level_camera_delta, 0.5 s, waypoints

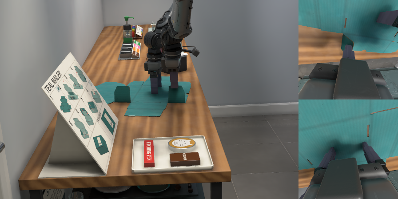R 3 592 1929, 0 100 0, 18 0 98, 88. L 75 535 1768, 2 99 12, 18 -12 98, 0. Base. Camera 607, -2 32 95, 100 5 0

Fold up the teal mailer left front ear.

R500508501500500500501 L506538538510500498500 B500500500
